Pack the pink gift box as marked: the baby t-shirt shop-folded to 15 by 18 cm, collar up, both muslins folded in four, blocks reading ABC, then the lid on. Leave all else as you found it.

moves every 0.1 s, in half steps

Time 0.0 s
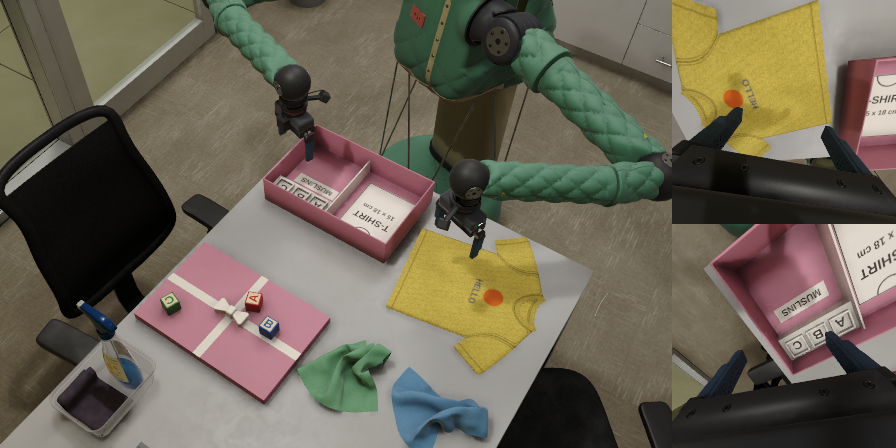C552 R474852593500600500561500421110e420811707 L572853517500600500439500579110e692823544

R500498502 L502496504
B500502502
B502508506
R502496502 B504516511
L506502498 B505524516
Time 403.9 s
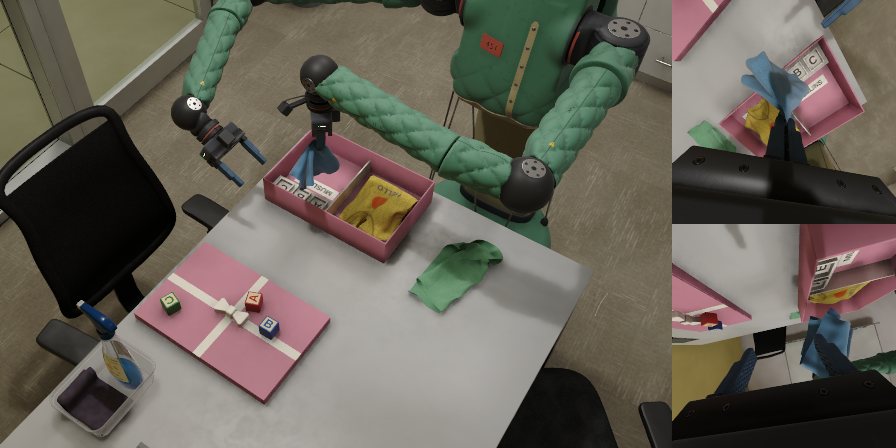C552 R449845562573547450557500582080e443808711 L491823565501600500495500600002e599783502

L492490454498530500500
L492490452500530502500
L492494452500530502500
L492496454500530500500
L492500456500528500500
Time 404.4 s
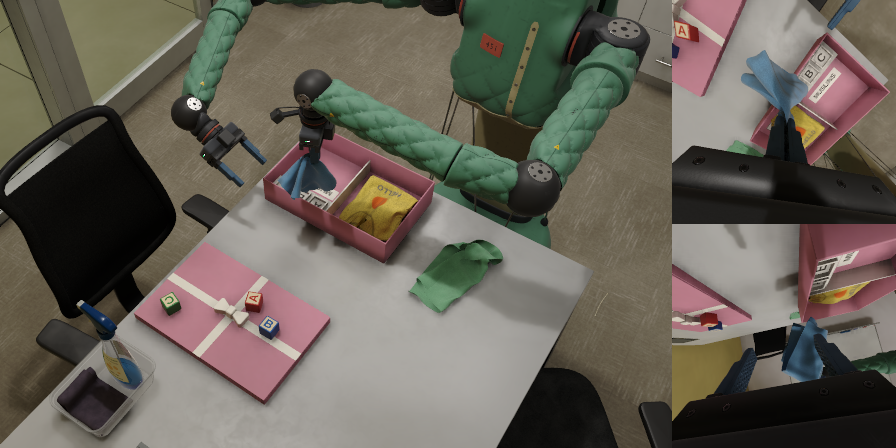C552 R449845562573547450557500582080e443808711 L487822552500600501524499597002e602783501

L490504458498528500500
L490510458498528500500
L490516458500528500500
L492518462500526502500
L492516468500522502500e492510504
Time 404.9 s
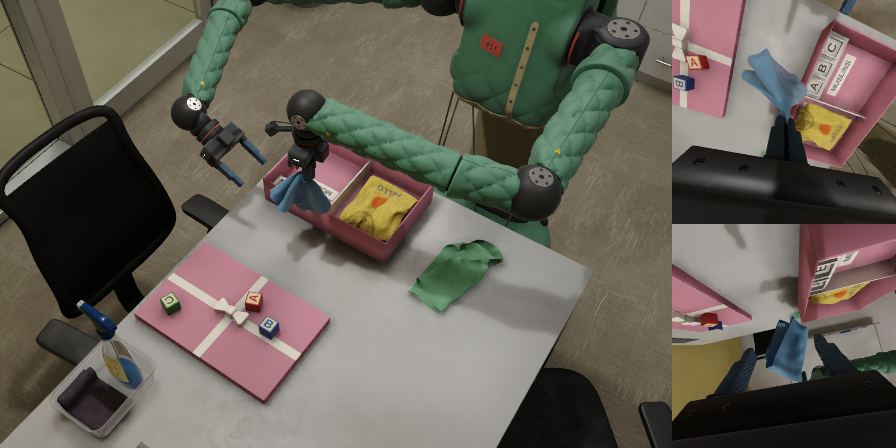C552 R449845562573547450557500582080e443808712 L484826541500600500548500588002e603786500

L495512476500518500500
L497510484498514500500
L499508488498510500500
L500502492
L502500496500502502500
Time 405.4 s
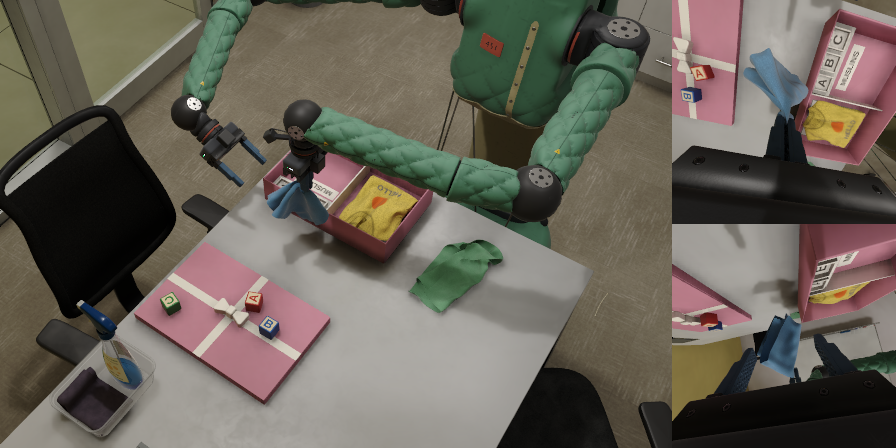C552 R449845562573547450557500582080e443807712 L483829537500600500556500583002e603786500

hold
L504496502
hold
hold
hold
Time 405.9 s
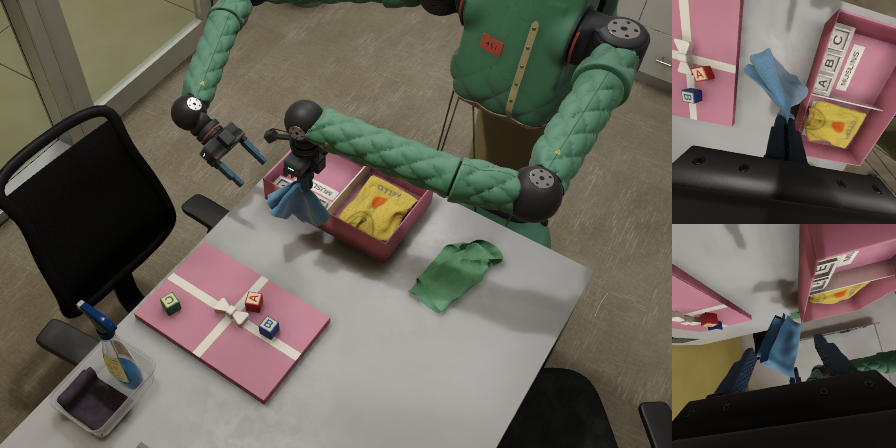C552 R449845562573547450557500582080e443807712 L483829537500600500556500583002e604787499

hold
hold
hold
hold
hold
hold
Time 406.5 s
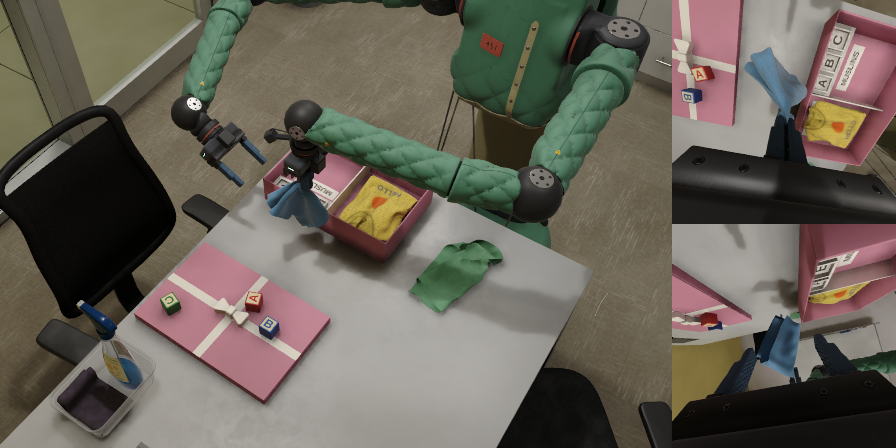C552 R449845562573547450557500582080e443807712 L483829537500600500556500583002e604787499

hold
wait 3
R502496500
R500494498502498500500
R496490496504494502500
R494486494506490502500
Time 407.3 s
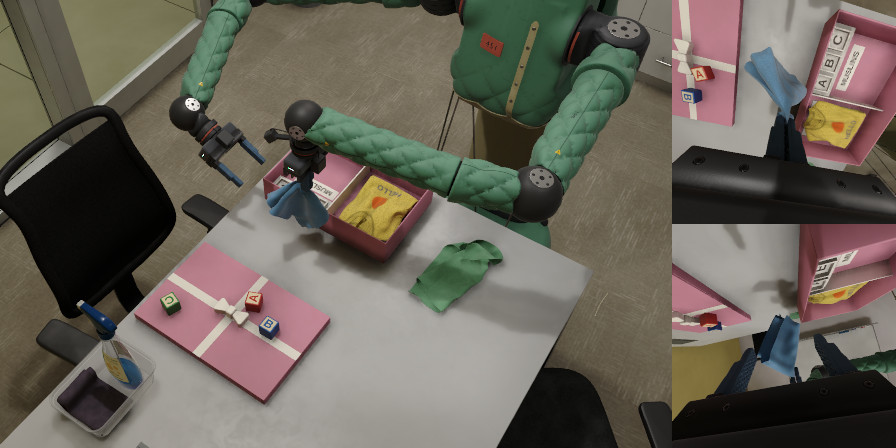C552 R448844561574548453555499584080e442807709 L483829537500600500556500583002e604787499

R494484492506488502500
R491482488508486504500
R489480486510482506500
R489478484510480506500
R489478482510482506500
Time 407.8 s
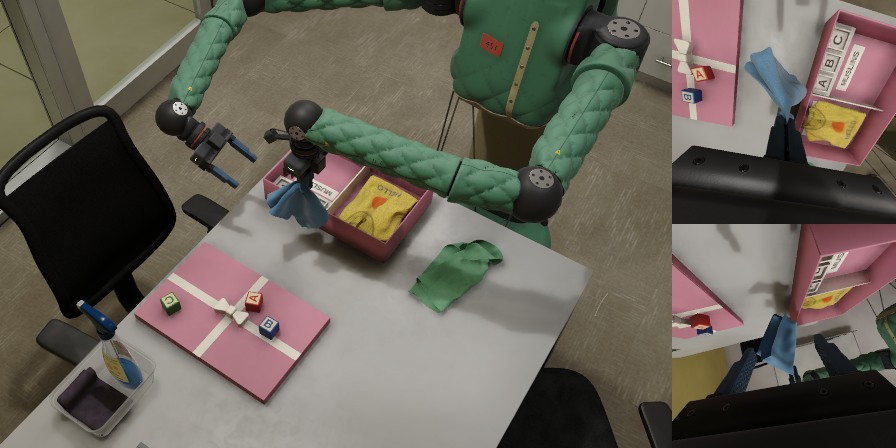C552 R444840558578554468542493590080e440807697 L483829537500600500556500583002e604787499

R489478482510482506500
R491478482508480506500
R491478480508480506500
R493476476508480506500
R497474472508480508500
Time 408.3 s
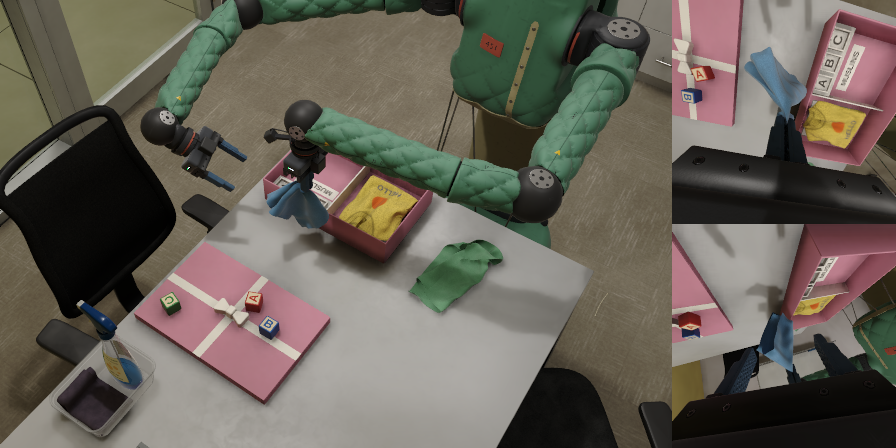C552 R441835552579559487525487596080e439805680 L483829537500600500556500583002e604787499

R500476468508480508500
R502476466508480508500
R506476464508480508500
R510476465508480508500
R514480467508478508500
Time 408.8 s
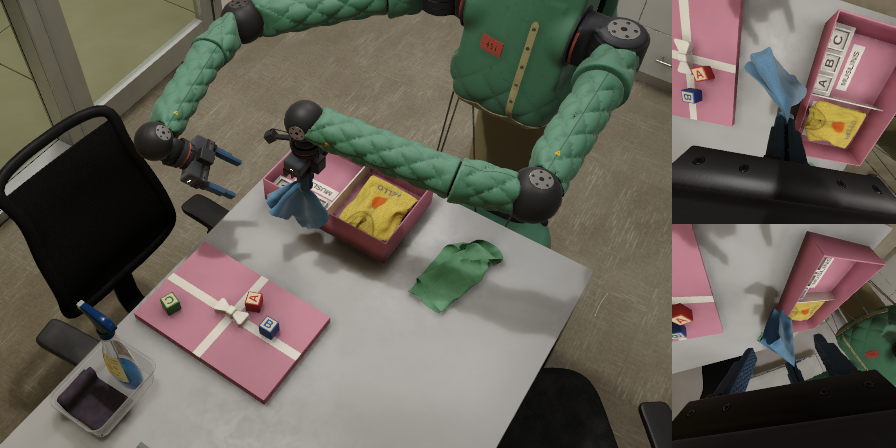C552 R441829543576565507508480598080e441800660 L483829537500600500556500583002e604787500

R517484471508478506500e518480409
R517488477508480506500e516468417
R519492481508480506500e518466425
R523496485510480504500e521454429
R525500487510480504500e525436427 Le488508507
